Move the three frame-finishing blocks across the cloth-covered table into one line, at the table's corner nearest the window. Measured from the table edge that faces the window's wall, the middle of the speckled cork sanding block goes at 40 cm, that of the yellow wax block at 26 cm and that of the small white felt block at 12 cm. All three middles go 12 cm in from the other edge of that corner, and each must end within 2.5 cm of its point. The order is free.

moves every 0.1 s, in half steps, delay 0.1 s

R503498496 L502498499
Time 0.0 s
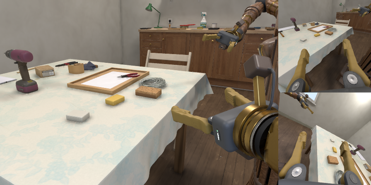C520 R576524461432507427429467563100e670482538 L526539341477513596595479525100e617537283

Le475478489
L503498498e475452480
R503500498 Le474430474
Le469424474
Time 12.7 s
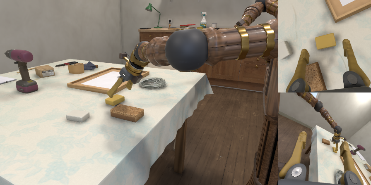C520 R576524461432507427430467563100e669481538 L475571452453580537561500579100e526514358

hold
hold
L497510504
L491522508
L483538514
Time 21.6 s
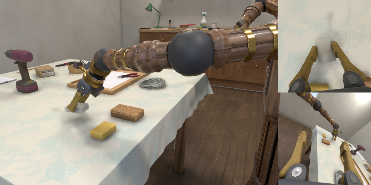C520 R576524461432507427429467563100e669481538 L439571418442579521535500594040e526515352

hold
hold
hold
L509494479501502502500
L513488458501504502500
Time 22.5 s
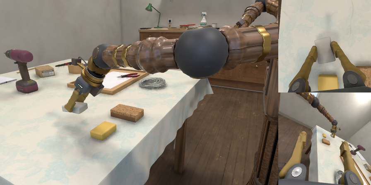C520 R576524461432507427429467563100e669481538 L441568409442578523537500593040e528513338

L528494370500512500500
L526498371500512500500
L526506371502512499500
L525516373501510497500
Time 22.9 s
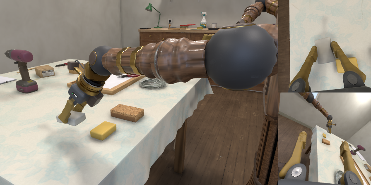C520 R576524461432507427429467563100e669481538 L444566387444578527544500590040e536512318

L522542396499510498500
L518566426500508500500
L511572459
L508560482500502500500
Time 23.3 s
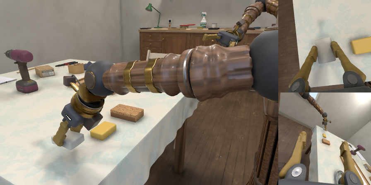C520 R576524461432507427429467563100e669481538 L448571366446578531549500587040e544512307

L504534495
L504516500500500500540
L504506500500500500540
L504502500500500500540
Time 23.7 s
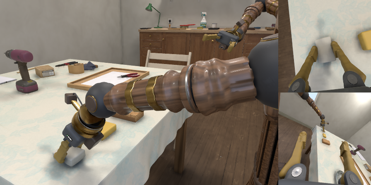C520 R576524461432507427429467563100e669481538 L448581362447578532551500586042e544514307

L504500500500500500540
L504498500500500500525
hold
hold
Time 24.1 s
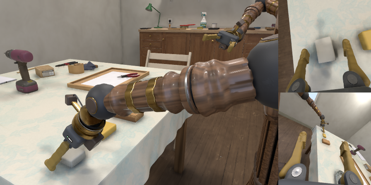C520 R576524461432507427430467563100e669481538 L448581362447578532551500586099e544514307

hold
L508478498
L513454495
L521420488
R503498498 L528398484
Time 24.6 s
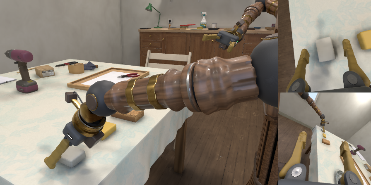C520 R576524461432507427429467563100e669481538 L449580362447578532551500586099e544513306

L533384481
L537386479
L533402481
L526428485
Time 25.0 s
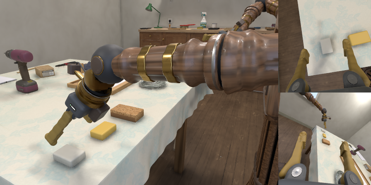C520 R576524461432507427429467563100e669481538 L454559359446578532551500586099e550508299

L517458493
hold
hold
L502498499
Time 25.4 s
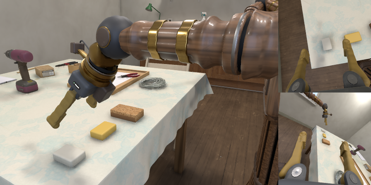C520 R576524461432507427429467563100e669481538 L457550357447578532551500586099e553506296

hold
hold
hold
hold
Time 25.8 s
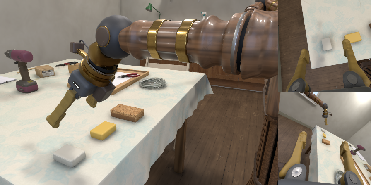C520 R576524461432507427429467563100e669481538 L457550357447578532551500586099e553506297

hold
hold
hold
hold
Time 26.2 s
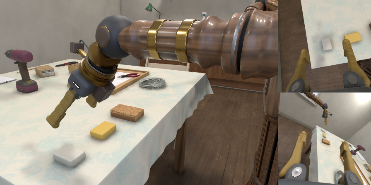C520 R576524461432507427430467563100e669481538 L457550357447578532551500586099e553506297

done
